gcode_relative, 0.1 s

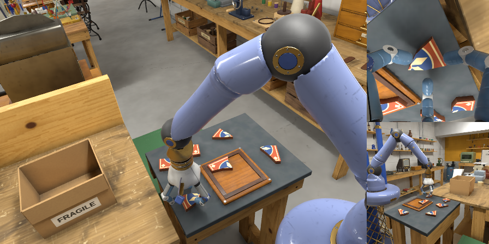R 412 270 27, 0 0 -100, 88 48 0, 48, tips 0 -32 133, 28 16 133, -28 16 133. Base. Camera -45 410 693, 74 -26 -63, -42 -90 -12

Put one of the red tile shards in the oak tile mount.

G91 G1 X0.3 Y0.2 Z-6.2 A0.0 B0.0 C0.0 S48.1
